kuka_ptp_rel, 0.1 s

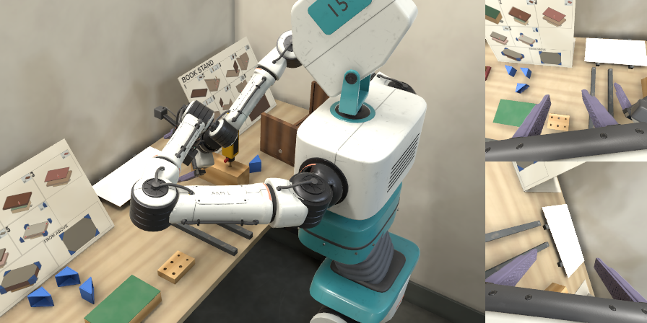R joints 108 -3 -128 90 54 -61 51, 610 23 959, 76 -2 -64, 57 -45 69, 128. L joints 104 50 -93 122 72 -90 87, 490 220 1050, 47 13 -87, 26 -97 0, 70. Torso joints 389. Base. Camera -330 1032 1947, 45 -67 -59, -83 -56 0

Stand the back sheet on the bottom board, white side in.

R: PTP_REL {A1 -3.88, A2 -0.31, A3 -1.03, A4 -1.74, A5 -7.95, A6 -2.51, A7 -1.43}
L: PTP_REL {A1 -0.11, A2 0.14, A3 -0.07, A4 0.12, A5 -0.16, A6 0.12, A7 0.04}
SET_torso({t1 1.1})
